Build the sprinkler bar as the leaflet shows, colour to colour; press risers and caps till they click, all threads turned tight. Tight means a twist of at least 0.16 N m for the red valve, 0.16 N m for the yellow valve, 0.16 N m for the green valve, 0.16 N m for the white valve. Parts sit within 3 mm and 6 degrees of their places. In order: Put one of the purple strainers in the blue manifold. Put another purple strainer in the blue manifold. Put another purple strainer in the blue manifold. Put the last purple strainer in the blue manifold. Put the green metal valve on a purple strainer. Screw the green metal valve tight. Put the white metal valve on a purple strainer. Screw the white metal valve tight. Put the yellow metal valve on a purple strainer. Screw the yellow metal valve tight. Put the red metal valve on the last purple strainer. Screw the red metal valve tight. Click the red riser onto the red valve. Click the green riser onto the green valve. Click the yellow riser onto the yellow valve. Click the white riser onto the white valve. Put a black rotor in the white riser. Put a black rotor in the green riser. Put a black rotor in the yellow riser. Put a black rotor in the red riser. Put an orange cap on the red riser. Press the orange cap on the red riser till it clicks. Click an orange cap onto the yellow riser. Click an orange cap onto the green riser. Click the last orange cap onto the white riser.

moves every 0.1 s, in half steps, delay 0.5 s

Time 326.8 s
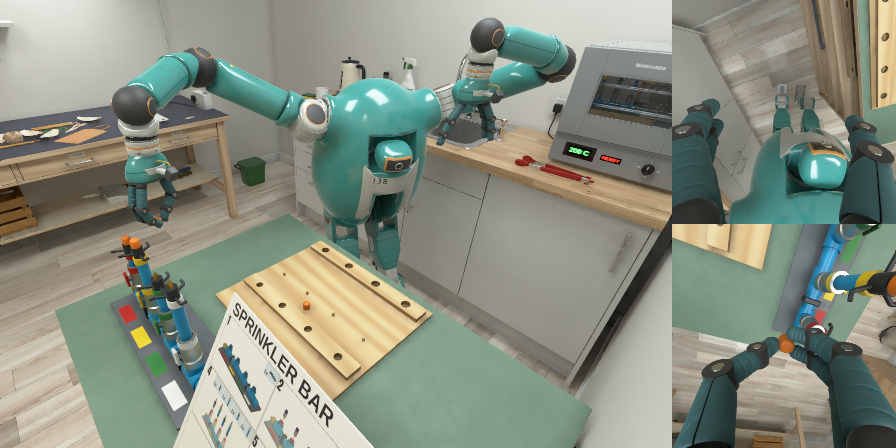C532 R408604419497600494454493411007t500487645i512510646m488513646e419541497 L592578478500600500406500466126t500575645i512426647m488426647e656538511

R487494501499502501500t500505498
Rt500504499i500497499m500496499
Ri500498499
R500500500
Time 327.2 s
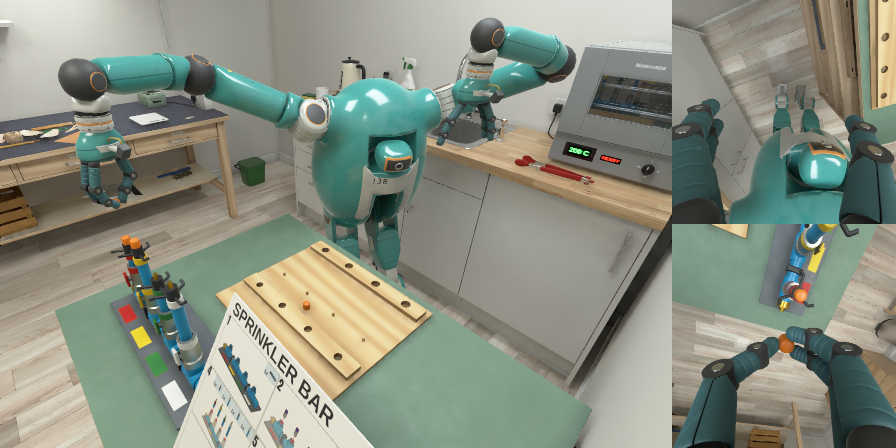C532 R388593420497600494454493411007t500487645i512510646m488513646e419547490 L592578478500600500406500466126t500575645i512426647m488426647e656538511

B503501500
B511505500
B523510500
B536514500
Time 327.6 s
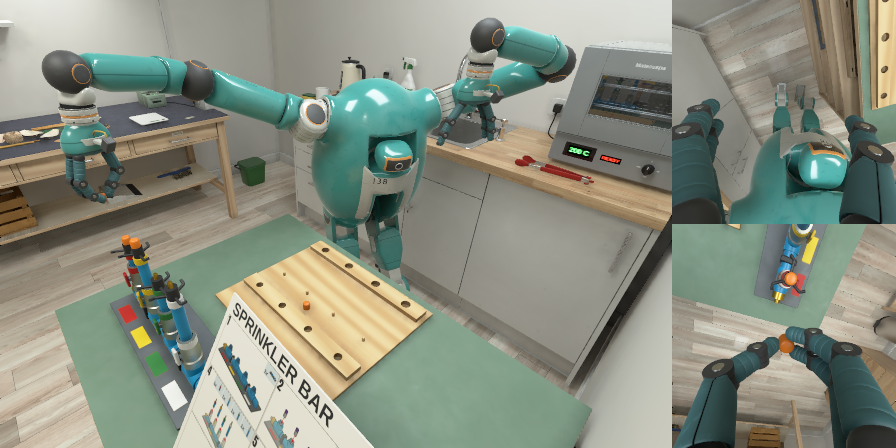C532 R385591420497600494454493412007t500487645i512510646m488513646e419548490 L592578478500600500406500466126t500575645i512426647m488426647e656538511

B545518500
B552521501
B556523501
B557523500
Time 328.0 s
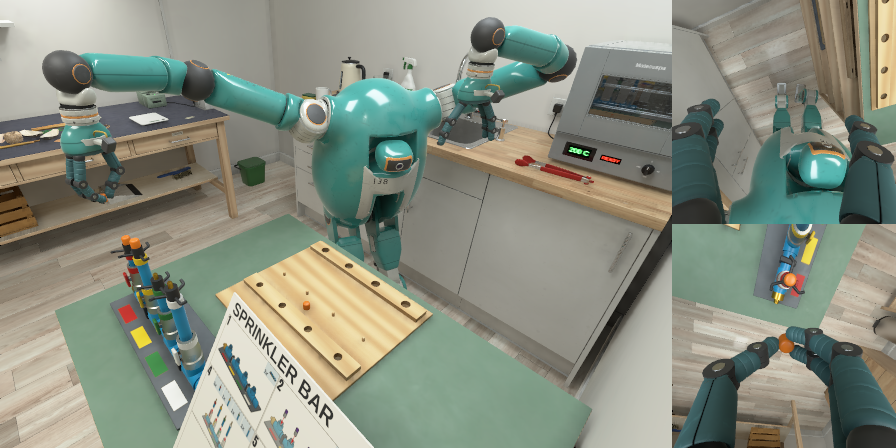C532 R385591419497600493453493412007t500487645i512510646m488513646e420547488 L593577477500600500406500466126t500575645i512426647m488426647e657538510

B555522500
B551521500
B545518500
B536514500
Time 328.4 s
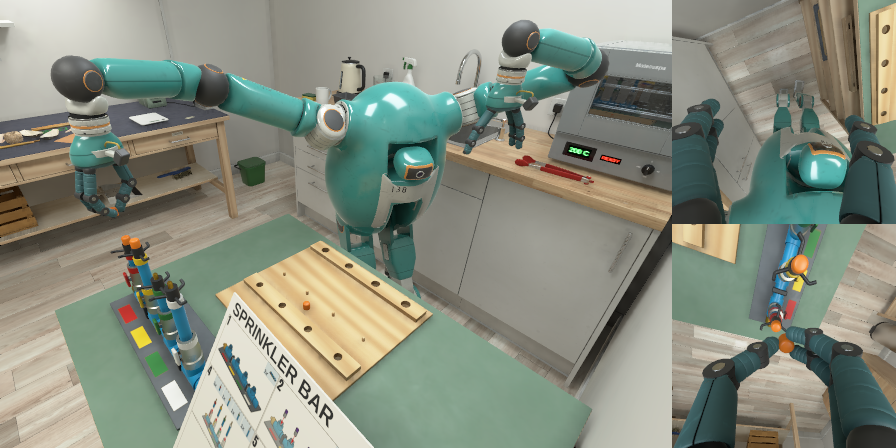C532 R402591400497600494454493412007t500487645i512510646m488513646e438547468 L609578459500600500406500466126t500575645i512426647m488426647e675538490

B525510500
B513506500
hold
hold
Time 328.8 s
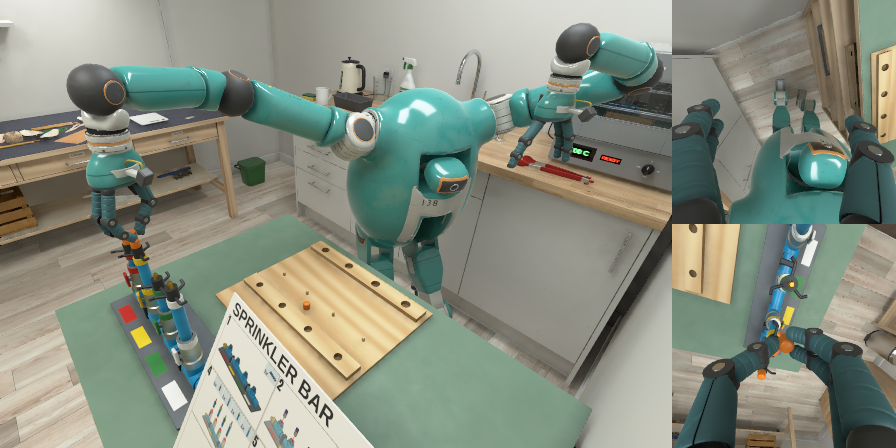C532 R420591381496600494454493412007t500487645i512510646m488513646e455548449 L627578439500600501406500466126t500575645i512426647m488426647e692538471

hold
hold
hold
hold
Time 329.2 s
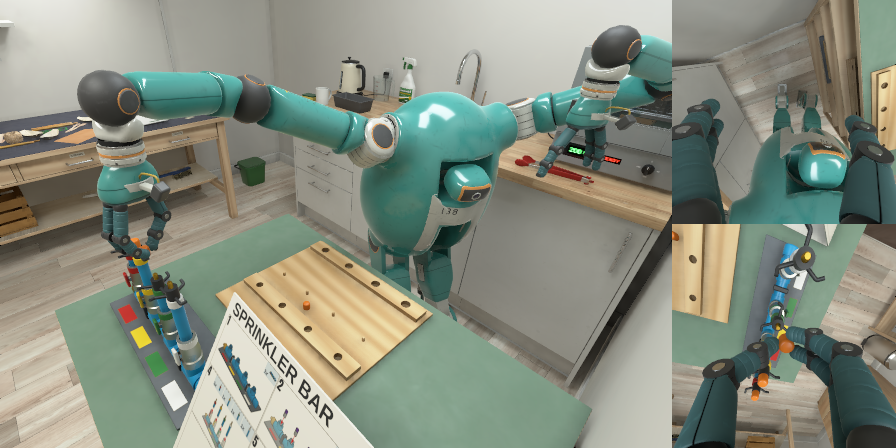C532 R427591373496600494454493412007t500487645i512510646m488513646e460548444 L634578431500600501406500466126t500575645i512426647m488426647e697538465

hold
hold
hold
hold
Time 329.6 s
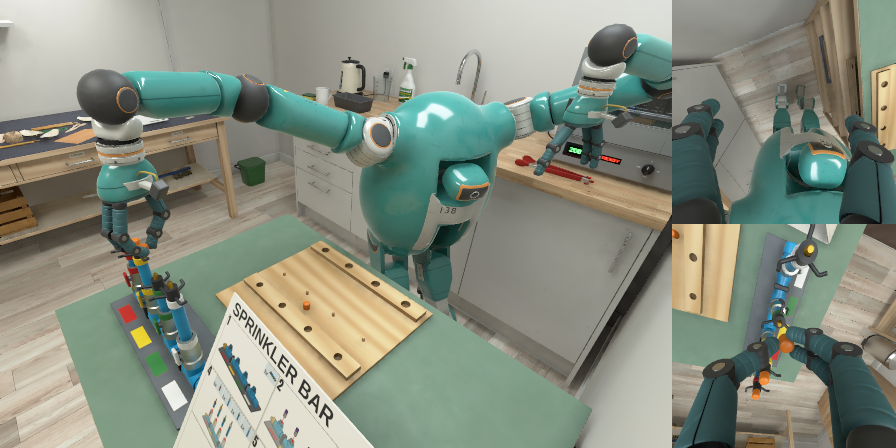C532 R426591374496600494454493412007t500487645i512510646m488513646e460548444 L633578432500600500406500466126t500575645i512426647m488426647e697538466

R501514501
R503530503
R501536504501500501500
R503536503
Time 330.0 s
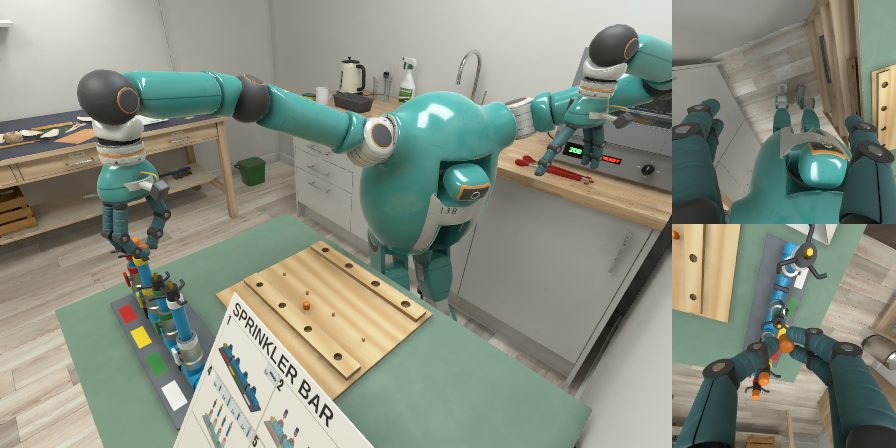C532 R426591374496600494454493412007t500487645i512510646m488513646e460547444 L633578432500600500406500466126t500575645i512426647m488426647e697538466

R503530503
R501522501
R501514501
R500510500
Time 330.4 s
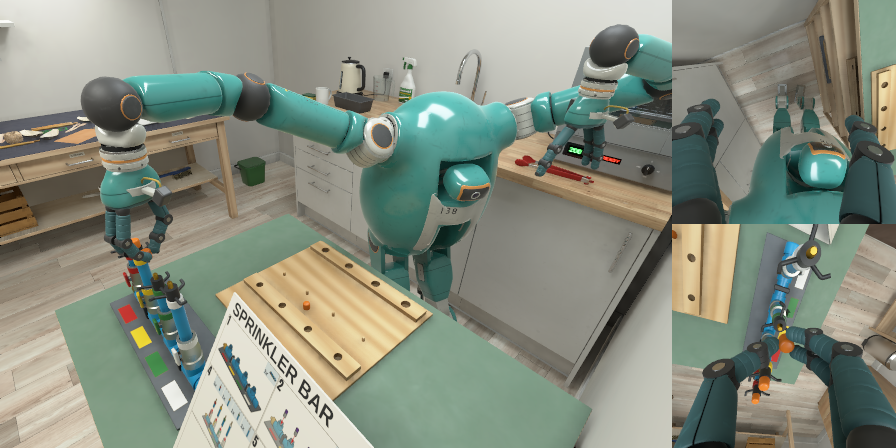C532 R426596374496600494454493412007t500487645i512510646m488513646e460546446 L634578432500600500406500466126t500575645i512426647m488426647e697538466

R497508500
R497510500
R499510501
R500508500
